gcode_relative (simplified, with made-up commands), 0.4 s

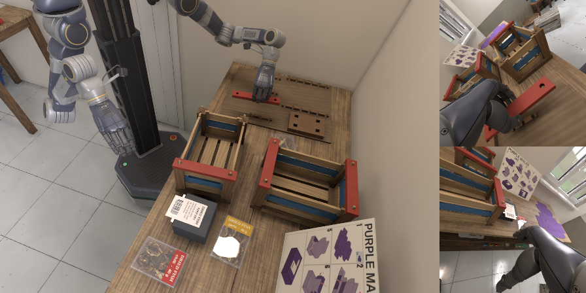R 357 -235 193, 0 0 -100, 100 0 0, 96, tips 15 -12 123, 21 106 124, 4 106 125, -13 107 122, -28 104 102. L 431 332 135, 0 1 -100, -55 84 1, 29, tips 16 -25 124, 21 -69 125, 4 -68 125, -12 -66 121, -28 -64 109. Base. Camera 930 -362 826, -44 44 -78, 65 76 6

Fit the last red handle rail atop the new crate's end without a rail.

T1 G91 G1 X0.1 Y-0.3 Z-0.1
T2 G91 G1 X5.9 Y-98.7 Z53.9 A0.0 B0.0 C0.0 S14.3
